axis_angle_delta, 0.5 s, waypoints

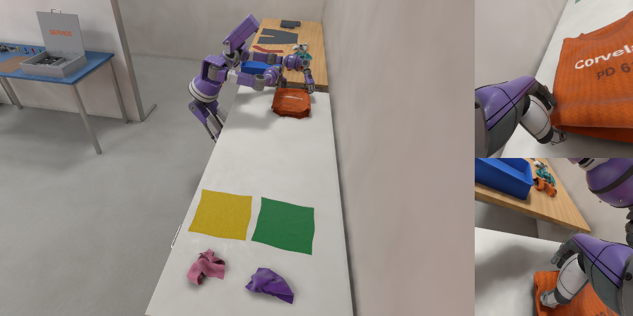R 437 288 864, 0 1 -100, 36 93 0, 56, tips 15 8 123, 21 80 126, 4 79 125, -13 80 121. L 658 335 864, 0 0 -100, -69 72 0, 50, tips 15 -14 125, 21 -79 125, 4 -79 125, -13 -80 122. Base. Camera 920 -1853 1956, -28 70 -66, 92 39 2

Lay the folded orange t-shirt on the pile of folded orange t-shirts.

right position: 0.0 0.0 0.0; gripper: 3.9; thumb: 0.1 1.6 0.0; index: 0.0 -0.8 -0.1; middle: 0.0 -0.4 0.0; ring: 0.0 -0.7 0.0
left position: 0.0 0.0 0.0; thumb: 0.0 0.1 0.0; index: 0.0 0.0 0.0; middle: 0.0 0.0 0.0; ring: 0.0 0.1 0.0
base: 0.0 0.0 0.0
